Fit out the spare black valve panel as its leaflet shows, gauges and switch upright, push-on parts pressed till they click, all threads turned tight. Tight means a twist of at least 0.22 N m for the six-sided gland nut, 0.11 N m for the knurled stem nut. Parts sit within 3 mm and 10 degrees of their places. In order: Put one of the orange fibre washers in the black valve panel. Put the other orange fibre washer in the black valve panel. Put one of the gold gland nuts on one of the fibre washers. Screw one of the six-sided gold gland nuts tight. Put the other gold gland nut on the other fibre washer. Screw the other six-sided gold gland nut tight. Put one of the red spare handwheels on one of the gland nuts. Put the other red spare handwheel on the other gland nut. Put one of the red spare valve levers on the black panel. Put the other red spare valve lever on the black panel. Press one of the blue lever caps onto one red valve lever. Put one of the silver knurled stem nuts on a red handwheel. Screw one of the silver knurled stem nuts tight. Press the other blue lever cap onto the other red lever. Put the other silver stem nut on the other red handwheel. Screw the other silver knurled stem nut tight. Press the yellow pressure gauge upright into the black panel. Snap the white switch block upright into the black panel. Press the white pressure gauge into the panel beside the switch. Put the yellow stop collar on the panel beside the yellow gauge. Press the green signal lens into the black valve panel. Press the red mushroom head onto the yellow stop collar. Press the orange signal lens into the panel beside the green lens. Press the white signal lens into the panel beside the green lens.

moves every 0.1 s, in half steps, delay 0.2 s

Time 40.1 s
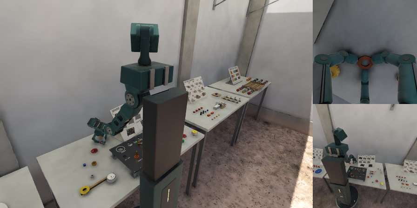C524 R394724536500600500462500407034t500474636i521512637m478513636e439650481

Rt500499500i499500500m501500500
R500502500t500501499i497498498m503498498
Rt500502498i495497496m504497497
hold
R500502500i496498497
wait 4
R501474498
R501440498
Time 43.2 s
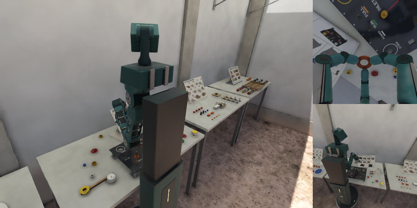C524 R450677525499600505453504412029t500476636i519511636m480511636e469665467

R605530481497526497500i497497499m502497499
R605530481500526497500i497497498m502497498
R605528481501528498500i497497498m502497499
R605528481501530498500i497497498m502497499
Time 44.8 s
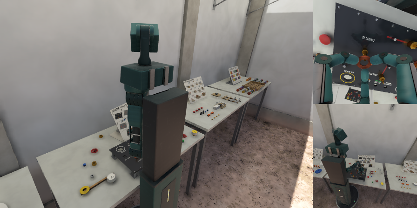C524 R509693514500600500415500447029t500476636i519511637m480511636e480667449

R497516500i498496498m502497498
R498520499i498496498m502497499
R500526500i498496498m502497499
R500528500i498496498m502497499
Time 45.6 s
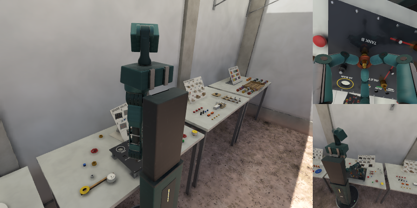C524 R509701514500600500415500447029t500476636i519511637m480511636e479667445

R500520500i498496498m502497498
R500518500i498496498m502497498
R500516500t500502499i497496498m502496498
R500512500i497496498m502496498
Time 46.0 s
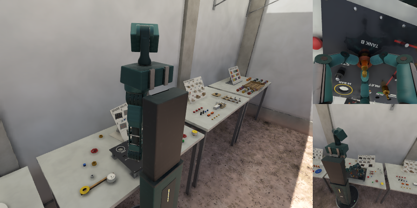C524 R509706514500600500415500447029t500476636i519511636m480511636e478667443

R500508500t500503499i497496498m502496498
R500506500i497496498m502496498
Ri497496498m502496498
Ri497496498m502496499
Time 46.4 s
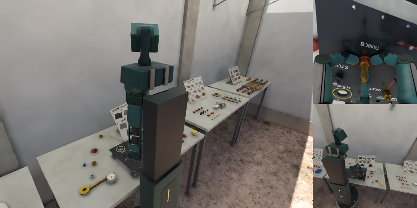C524 R509709514500600500415500447029t500476636i519511636m480511636e478667443

Ri497496498m502497499
Ri497496498m502497499
Rt500502499i498497498m501497499
Rt500501500i499499500m500499500
Rt500499500i501500500m499500500
Rt500498500i501501500m499501500
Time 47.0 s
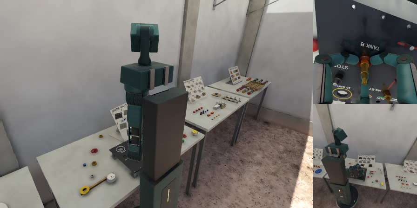C524 R509709514500600500415500447029t500476636i519511636m480511636e478667443

Rt500497500i502501500m498501500
Rt500497500i503502500m497502500
Rt500496500i505503500m496503500
Ri505503500
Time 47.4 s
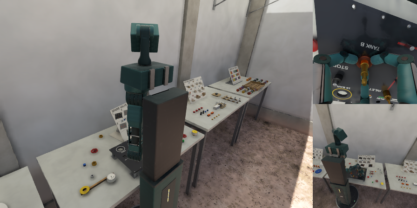C524 R509709514500600500415500447034t500473636i521512636m478512636e478667443

hold
hold
R500496500
R500476500
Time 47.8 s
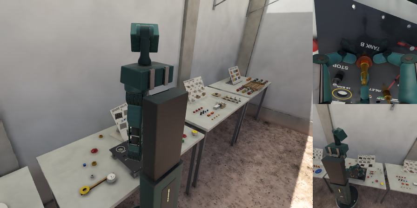C524 R509709514500600500415500447042t500470636i525515636m475514636e478667443

R499450502
R500428500
R500418500
R500426500
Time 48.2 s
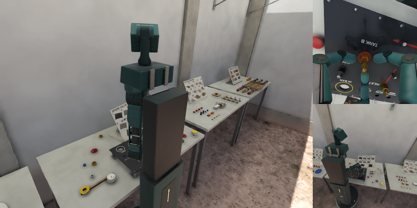C524 R509699514500600500415500447042t500470636i526515636m475514636e479667446

R500444500
R500470500m499500500
hold
hold
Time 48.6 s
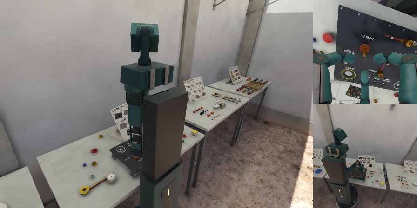C524 R509687514500600500415500447043t500470636i526515636m475514636e480667452

hold
Rt500500501m500500501
Rt500494506i505503506m494503506
Rt500481513i520511515m480512515
Rt500463516i532518516m468518516
Rt500455510i536521510m464521510
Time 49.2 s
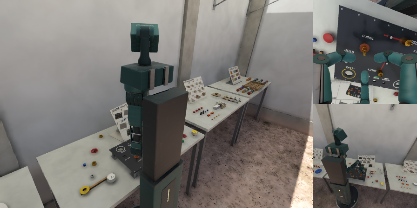C524 R509687514500600500415500447050t500466640i529517640m471517640e480667452

hold
Rt500483498i516509498m484509498
hold
hold
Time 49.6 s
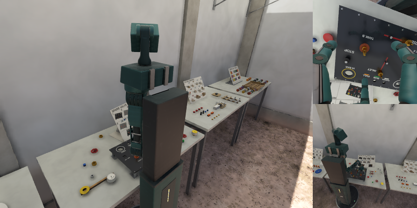C524 R509687514500600500415500447144t500418653i568540654m431540654e480667452

Rm498501500
Ri501501500
R500490500t500506500i497498500m504498500
R497458500t500512500i491495500m509495500
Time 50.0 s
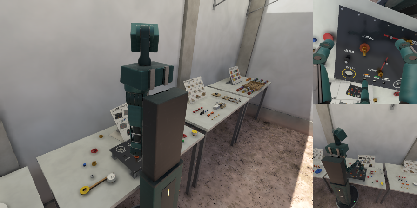C524 R509687514500600500415500447148t500416652i573542652m427542652e480667452

R495428503499498494500t500512500i489494500m510494500
R489420507496496476500t500509500i490494500m510494500
R482422509493494458500t500506500i490494500m510494500
R467418511494494448500t500504500i490494500m510494500
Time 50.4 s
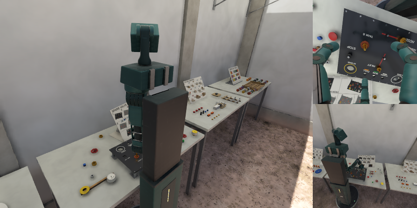C524 R508675515508600500416506446125t500429653i561535653m438536653e482666461

R452414514498490449500t500505500i490494500m510494500
R432422519504484461500t500506500i490494500m510494500
R417440524506476477500t500508500i490494500m510494500
R406464528505468491500t500508500i490494500m510494500
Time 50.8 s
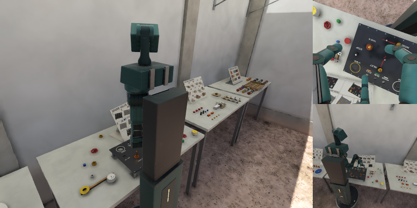C524 R499657518541591502427533440102t500436653i549528652m451528653e474664470

R401482532503460503500t500509500i490494500m510494500
R398492532501454511500t500509500i490494500m510494500
R396498533500450516500t500509500i490494500m511494500
R396498533499448520500t500510500i489494500m511494500
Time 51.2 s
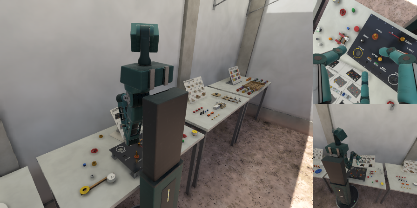C524 R481652524541590514444537426079t500446653i538522653m461522653e467663473

R398498535499448523500t500512500i495497500m505497500
R398498535498448530500t500512500i495497500m505497500
R398498535497452531500t500513500
R397498536492462522500t500502499i495497499m505497499
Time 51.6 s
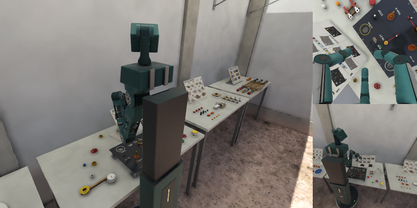C524 R456652532517595526473529408053t500461653i528516653m472516653e460660477

R395498538488470511500t500504498i492495497m508495497
R393498538485474506500t500502500i499500500m501499500
R393498538481478505500t500506499i497498499m503498499
R394498536477480502500t500506499i497498499m503498499
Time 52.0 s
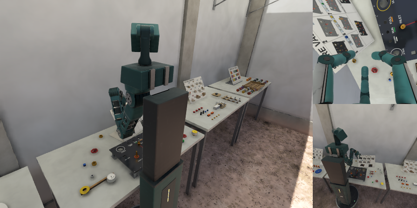C524 R434651539502598520493520402038t500468652i522513651m478513651e452655485

R395498538476484501500t500501501i504502501m496502501
R394500536479486500500t500498501
R397510536486486501500
R405534533493486502500
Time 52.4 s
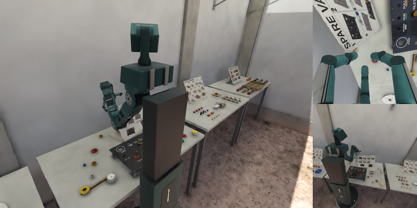C524 R411651546501600503505503400040t500471652i524514652m476514652e441643495

R417560527499488502500
R435584521502492501500
R452598517502494504500
R467608511
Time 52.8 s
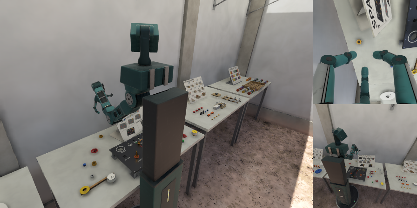C524 R394661552502600500513499401044t500469652i526515652m474515653e435639495

R477612509500498503500
R484614507502498501500
R489614504
R492614501
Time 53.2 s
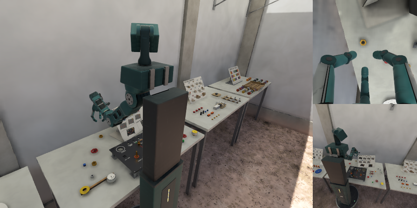C524 R388684554501600500516500401044t500469652i526515652m474515653e436642492

R494608501
R500590500
R502566501
R502536501
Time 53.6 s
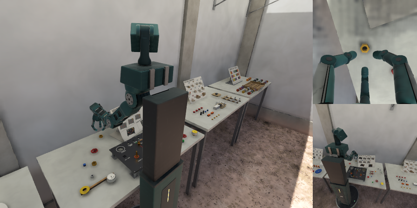C524 R386705554501600500516500401044t500469652i526515652m474515653e437643491

hold
R501502498
hold
hold
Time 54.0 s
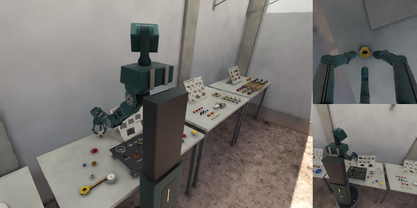C524 R387710554500600500516500401044t500469652i526515652m474515653e436643492

R500502500
R500512500
R500520500
R500528500
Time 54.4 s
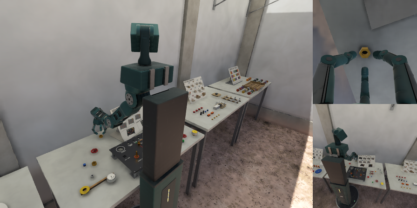C524 R387711554500600500516500401044t500469652i526515652m474515653e437643492

R500530500
R500530500
R500526500t500502500i498499500m503499500
R500516500t500504500i496498500m504497500
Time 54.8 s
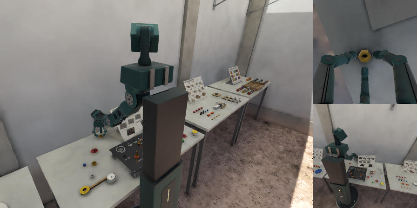C524 R387716554500600500516500401044t500469652i526515652m474515653e436641493

R500508500t500504500
R500504500t500504500i496498500m505497500
R500504500t500504500i496498500m505497500
Rt500504500i496498500
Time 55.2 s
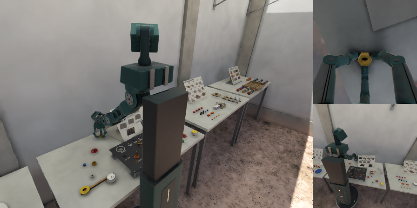C524 R387720554500600500516500401035t500474652i522513652m478513653e434640494

R500502500t500504500i496498500m505497500
Rt500504500i496498500m502499500
Rt500501500i497498499m503498499
Rt500505498i492495496m508495496
Rt500509495i487493493m513492492
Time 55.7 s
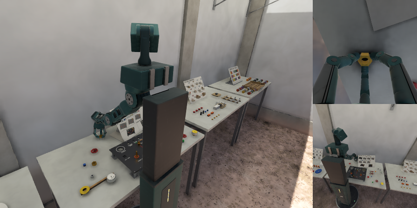C524 R387720554500600500516500401027t500478653i519511653m482510653e434639494

Rt500510495i486492493m514492492
hold
R500484500
R500454500
R500426500
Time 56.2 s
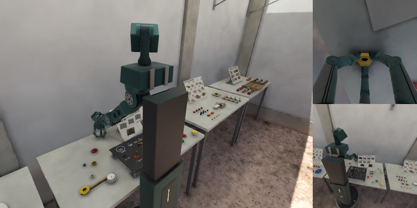C524 R387720554500600500516500401025t500479652i518511652m483510652e435640494

R500406500
R500396500
R500394500
R500396500
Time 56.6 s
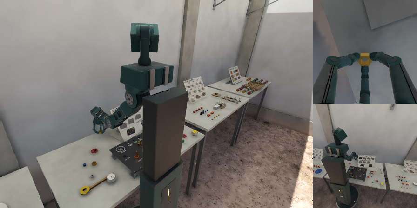C524 R387703554500600501516501401025t500479652i518511652m483510652e437644491

R499396502
R499406502
R500422500
R500448500
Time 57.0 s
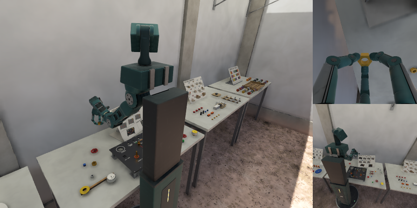C524 R387681554500600501516501401025t500479652i518511652m483510652e435641493

R499476502
hold
hold
hold
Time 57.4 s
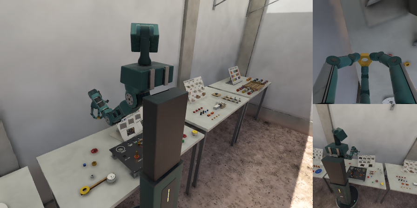C524 R387673554500600500516500401025t500479652i518511652m483510652e434639494

R501498498
R501490498e500490500
R500476500e500474500
R500460500e499460502
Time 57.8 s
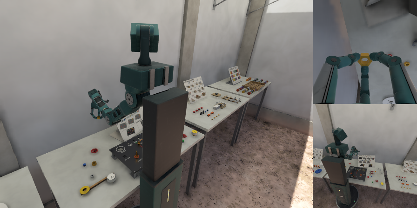C524 R387672554500600500516500401025t500479652i518511652m483510652e434638494

R500448500e499454502
R500444500e497452503
R500452500e499454502
R500456500e500456500
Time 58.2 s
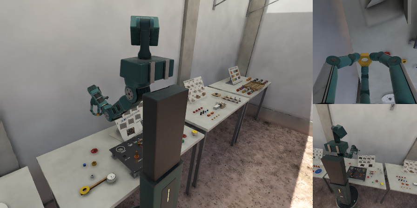C524 R387662554500600500516500401025t500479652i518511652m483510652e434629494

R500458500e500458500
R500466500e501462498
R500482500e503474497
hold
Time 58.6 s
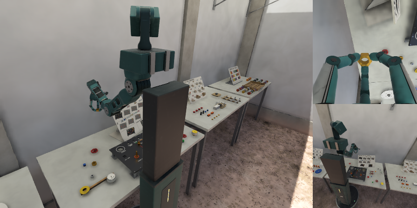C524 R387653554500600500516500401025t500479652i518511652m483510652e434620494

hold
hold
hold
hold
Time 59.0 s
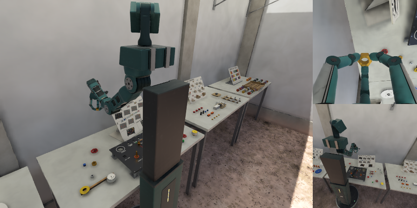C524 R387653554500600500516500401025t500479652i518511652m483510652e434619494

B496500499
B487500496
B475500492
B463500487
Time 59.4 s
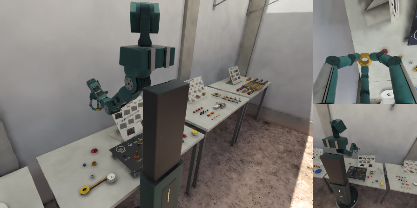C524 R388653554500600500515500401025t500479652i518511652m483510652e436619493

B454501484
B446501482
B439501481
B435501480
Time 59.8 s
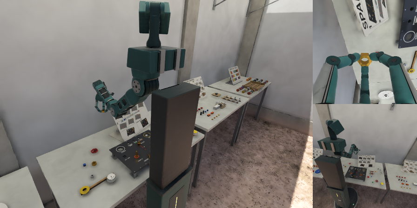C524 R407653544500600500511500401025t500479652i518511652m483510652e451619482

R500500500500502500500 B433502479
B433502479
B434501481
R500498497 B438501484
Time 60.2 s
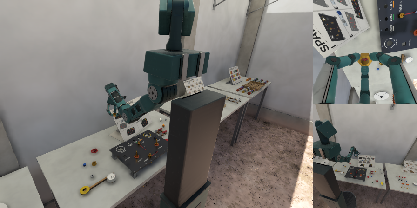C524 R433653530500600500504500400025t500479652i518511652m483510652e474619465

Ri487492493m512492494 B444501484
B452501485
B461501488
B472500492
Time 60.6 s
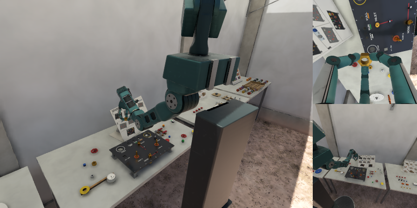C524 R455652514500600500499500400025t500479652i518510652m483510652e492619448

B483500496
hold
hold
hold
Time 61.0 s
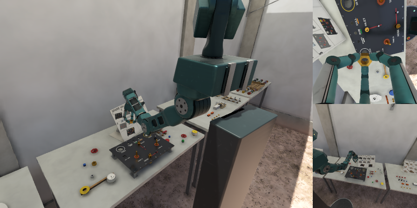C524 R462652509500600500498500400025t500479652i518510652m483510652e498619442

hold
hold
hold
R512520471500496500500
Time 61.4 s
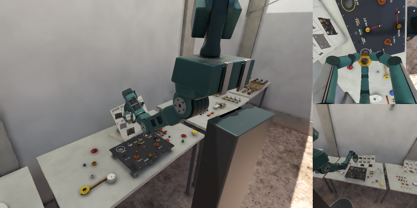C524 R461653510500600500498500400025t500479652i518510652m483510652e498619443

R521546444500492500500
R528564427500490500500
R531566422500490500500
R533568420500490500500
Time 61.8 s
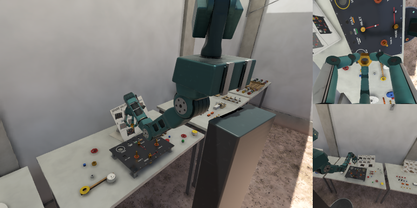C524 R465661500500600500502500400025t500479652i518510652m483510652e503628434

R531570422500488500500
R526578431498490499500
R522582443498492499500
R515574463499494502500
